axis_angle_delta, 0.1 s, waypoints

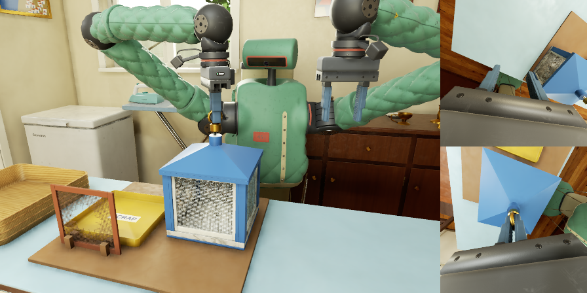R 627 -202 303, -1 1 -100, -96 -28 0, 7. L 699 72 323, 0 0 -100, 0 -100 0, 56. Camera 1340 -159 455, -95 -4 -30, -4 100 -1

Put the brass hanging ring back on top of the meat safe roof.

right position: 0.0 0.0 -1.0; rotation: -0.69 -0.28 -0.66 0.8; gripper: 0.0
left position: 0.0 0.0 0.0; rotation: -0.41 -0.79 0.45 0.3
